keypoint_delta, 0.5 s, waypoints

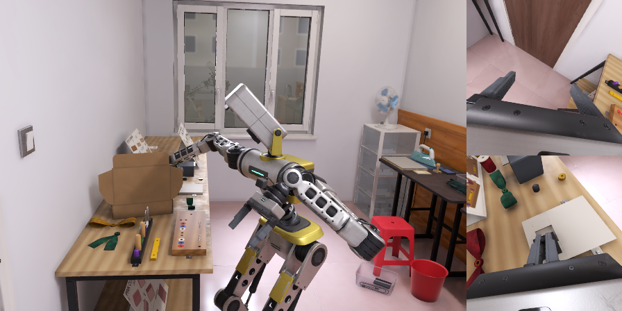R -313 717 2082, 9 70 71, 99 1 -13, 7. L 42 485 959, -65 68 -34, -46 1 89, 110. Base. Camera 800, 1 26 97, 100 -3 0

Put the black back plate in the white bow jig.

R512508537493514483480516485 L500500500 B500500500
